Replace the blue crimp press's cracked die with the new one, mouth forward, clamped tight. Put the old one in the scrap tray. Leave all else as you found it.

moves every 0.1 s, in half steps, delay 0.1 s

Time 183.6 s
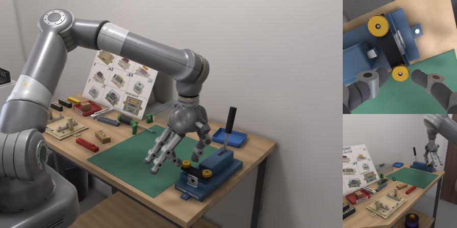C525 R511634465500600500410500457032t500471675i530619661m500527678r470615665e419546495

R536496471500430500500m500501500
R539500463500420500500r500505496
R541500464502416499500i500501499r500505496
R536502468502422499500r500505495
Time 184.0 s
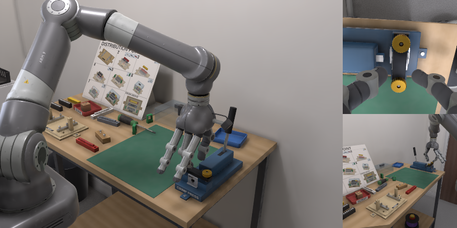C525 R518632459499600500442499418034t500470676i530624658m500527678r470619662e427536485

R527512476499442498500r500505496
R517526486499464498500r500505496
R509528495502484499500
R503522497502496499500r500501498
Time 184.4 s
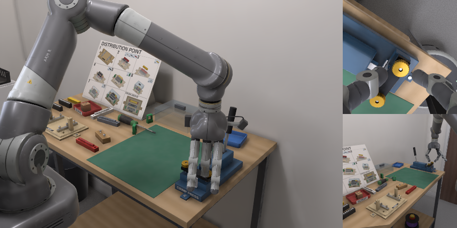C525 R525635454500600500485500401034t500470676i530625657m500528678r470623658e436530476

R499512498r500501499
Rr500502498
Rr500504496
hold
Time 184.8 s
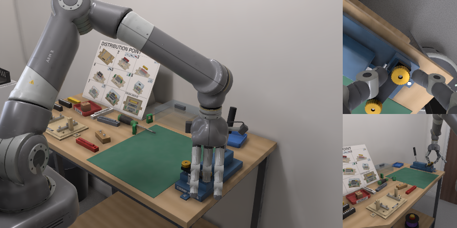C525 R525638454500600501487500401034t500470676i530625657m500528678r470622659e437531476

Rt500504500m500497500r500502498
Rt500505500m500490500
hold
R500500500498502501500t500505500m500496500
Rt500505500m500501500
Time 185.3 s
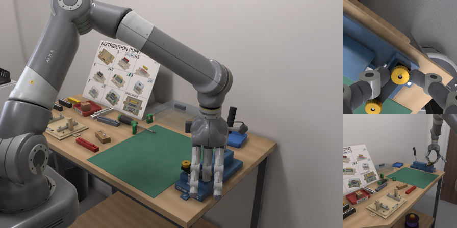C525 R525638454500600500487500401026t500474676i530625657m500523678r470622660e437531476

R501500502500502500500t500507498i500499501m500488496r500502498
R500500500t500521491i500494505m500464483r500499500
Rt500533482i500493506m500446466r500496503
R500500500500506500500t500537479i500493506m500444461r500494505
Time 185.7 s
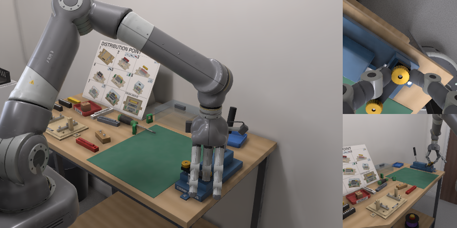C525 R525638454500600500486500401022t500477676i530623658m500521678r470620661e437531477

R500500500500532500500t500537479i500492506m500444461r500494504
R502498499500558500500i500492506m500444462r500496503
R500498500500568500500t500536480i500492506r500496503
R500498500502570499500i500492505r500494504
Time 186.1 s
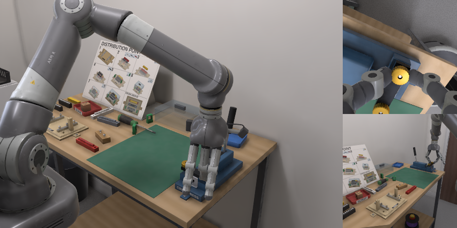C525 R525638454500600500462500407019t500478675i530614666m500520677r470611668e437535481

R500498500502570499500t500534482i500492505m500446465r500497502
R500498500500570500500t500530486i500492505m500452472r500496502
R499498498500570500500t500525489i500492505m500459478r500494503
R499498498500566500500t500517493i500495503m500470487r500496503
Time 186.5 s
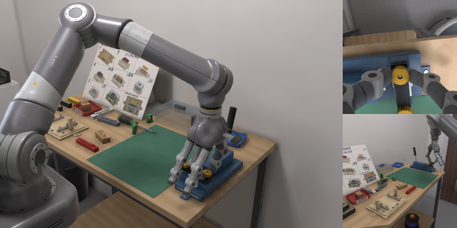C525 R525638454500600500420500440019t500478675i530605672m500520677r470607671e437543489

R499500498500540500500t500506498i500501499m500489497r500501500
R500500497500514500500t500500499i500505497m500501500r500504498
Rt500499500m500502500
R500500500500494500500t500498500m500503500
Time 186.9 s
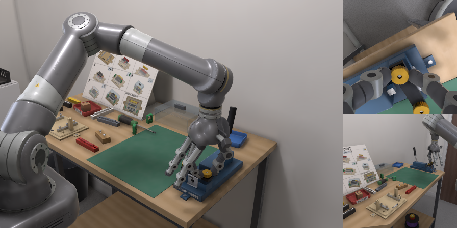C525 R525638454500600500405500468022t500476675i530602673m500521678r470606672e437549493

R500500500500460500500t500497500m500503500
R500500500500422500500t500494500i500510493m500505500r500506496
R499500498500406500500i500512491r500513490
R498500501500404500500t500497500i500513491
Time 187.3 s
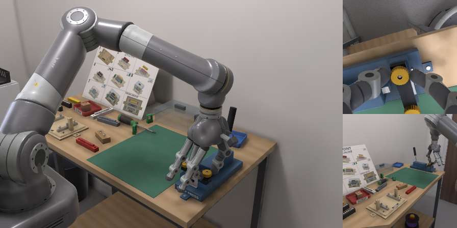C525 R525638454500600500419500441029t500473675i530607671m500525678r470608671e437543489

R498500501500404500500i500512491r500508494
R500498500500412500500t500503501i500509493m500495500r500510491e502456452
R502498499500446500500t500510501r500509492
Rm500495500
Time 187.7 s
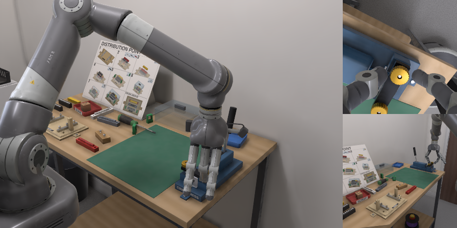C525 R525638454500600500479500402034t500470675i530622659m500527678r470618663e437532478

Rt500505500m500495500
Rt500500499m500495500
Rt500515494i500499501m500478491r500503498
R500500500500504500500t500530486i500495504m500459478r500499501
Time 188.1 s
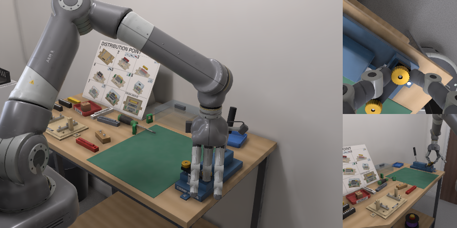C525 R525638454500600500487500401024t500476677i530624658m500523679r470620661e437531477

Rt500539480i500491507m500449467r500495504
R500498500500506500500t500537481i500492507m500451469r500492507
R499498498502530499500i500492506r500492506
R499498498502558499500t500535482i500492506m500451470r500492506
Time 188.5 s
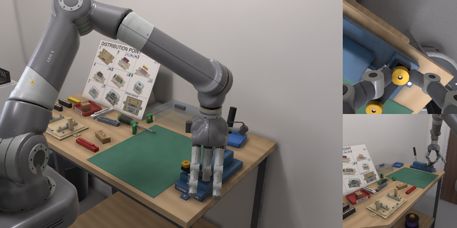C525 R525638454500600500484499401019t500478676i530617663m500521678r470617664e437531477

R500498500500570500500t500532484i500492505m500454473r500494504
R500498500500572500500i500492505m500455474
R499498498500572500500i500493504
R499498498501572502500i500492504r500497501
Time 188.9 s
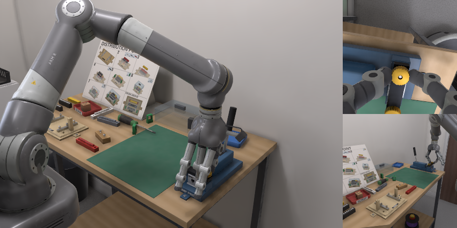C525 R525638454500600500440500420019t500478676i530608670m500521678r470608670e436538485

R499498498501572502500i500493504m500454473r500496502
R499498498500566500500i500494503r500495503
R499498498500542500500i500494503r500493504
hold
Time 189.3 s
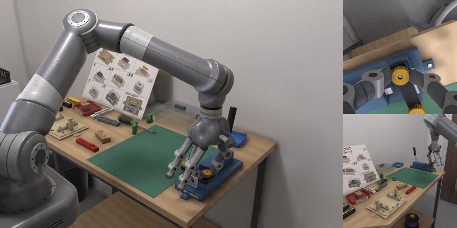C525 R525638454500600500410500457020t500478676i530600674m500521678r470605671e437548492

hold
Rt500525489m500463482r500499500
Rt500509497i500501500m500487495r500501499
R497498500500504500500t500499500i500501499m500501500r500502499
R497494500t500498500m500502500
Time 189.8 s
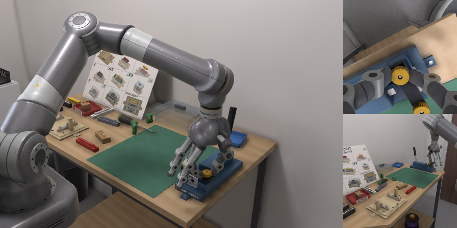C525 R525638454500600500406500467020t500478676i530596676m500521678r470599675e437549493

R497468500500498500500t500497500m500503500
R494442502500488500500t500501500i500501500m500499500
R480436511500460500500t500496500i500506497m500504500r500505497
R468444521500428500500i500515492r500514491
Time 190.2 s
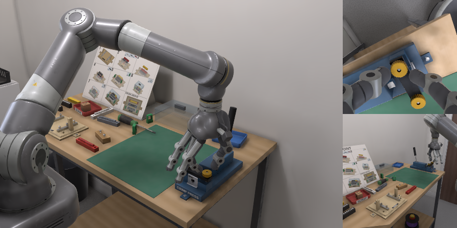C525 R525631454500600500407500464026t500475676i530597675m500524678r470601674e435545491

R459456523500412500500t500488500i500517490m500511500r500516490
R458464524500406500500t500497500i500516490m500503500r500515489
R458468524500404500500t500491500i500514489m500509500r500511491
R458468524500406500500t500497500i500510492m500503500
